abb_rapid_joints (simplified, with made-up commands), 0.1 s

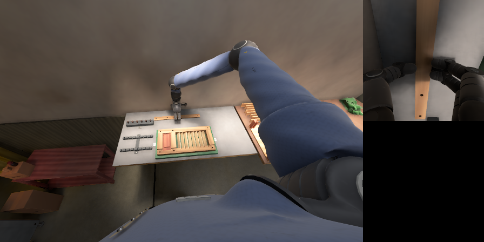R joints 89 24 -125 80 -56 5 -22, 843 -175 8, 0 0 -100, -99 17 0, 29, tips 0 -27 158, 15 25 160, -15 25 160. Torso joints 929. Base. Head -15 50. Camera 133 -26 839, 61 -16 -78, -26 -97 0
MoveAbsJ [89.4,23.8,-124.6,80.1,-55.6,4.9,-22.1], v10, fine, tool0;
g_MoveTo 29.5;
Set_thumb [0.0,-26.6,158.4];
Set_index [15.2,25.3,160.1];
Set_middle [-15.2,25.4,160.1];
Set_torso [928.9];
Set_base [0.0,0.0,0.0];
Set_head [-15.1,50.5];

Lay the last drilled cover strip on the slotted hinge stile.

MoveAbsJ [89.9,24.0,-124.5,80.5,-56.0,5.0,-21.9], v20, fine, tool0;
g_MoveTo 14.4;
Set_thumb [0.0,-16.5,154.3];
Set_index [15.2,17.8,157.4];
Set_middle [-15.2,17.8,157.4];
